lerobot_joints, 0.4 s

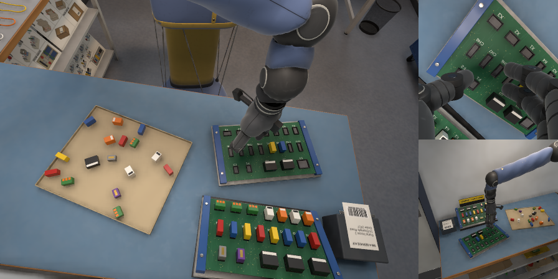R joints 116 12 -112 97 -70 26 47, 741 78 119, -4 3 -100, -60 80 5, 39, tips 0 -31 176, 15 30 178, -15 30 178. Torso joints 593. Camera 986 -112 657, -42 13 -90, 12 99 9
{"j1.pos": 116.3, "j2.pos": 12.1, "j3.pos": -111.6, "j4.pos": 96.8, "j5.pos": -69.5, "j6.pos": 25.8, "j7.pos": 47.3, "grip.pos": 25, "thumb_x.pos": 0.0, "thumb_y.pos": -31.0, "thumb_z.pos": 176.5, "index_x.pos": 15.2, "index_y.pos": 29.9, "index_z.pos": 178.0, "middle_x.pos": -15.2, "middle_y.pos": 30.3, "middle_z.pos": 177.7, "t1.pos": 592.8}

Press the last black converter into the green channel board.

{"j1.pos": 117.8, "j2.pos": 21.4, "j3.pos": -113.7, "j4.pos": 103.2, "j5.pos": -69.7, "j6.pos": 23.5, "j7.pos": 67.6, "grip.pos": 26, "thumb_x.pos": 0.0, "thumb_y.pos": -31.5, "thumb_z.pos": 176.3, "index_x.pos": 15.2, "index_y.pos": 30.3, "index_z.pos": 177.9, "middle_x.pos": -15.2, "middle_y.pos": 30.3, "middle_z.pos": 177.6, "t1.pos": 592.9}
